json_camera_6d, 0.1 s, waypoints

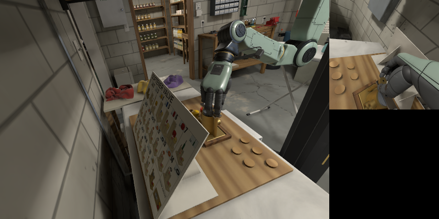R 190 1 533, 11 84 53, -62 47 -62, 18, tips 20 36 148, 30 73 149, 8 74 150, -13 51 68. Base. Camera 476, -13 -83 -55
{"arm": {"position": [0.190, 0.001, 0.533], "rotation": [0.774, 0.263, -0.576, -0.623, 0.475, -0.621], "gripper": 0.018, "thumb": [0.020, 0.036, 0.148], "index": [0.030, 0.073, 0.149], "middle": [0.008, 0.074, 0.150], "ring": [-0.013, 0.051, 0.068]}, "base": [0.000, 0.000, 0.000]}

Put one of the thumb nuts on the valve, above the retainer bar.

{"arm": {"position": [0.189, 0.001, 0.533], "rotation": [0.355, 0.476, -0.805, -0.929, 0.278, -0.245], "gripper": 0.004, "thumb": [0.020, 0.047, 0.146], "index": [0.029, 0.068, 0.148], "middle": [0.008, 0.068, 0.147], "ring": [-0.013, 0.051, 0.068]}, "base": [0.000, 0.000, 0.000]}
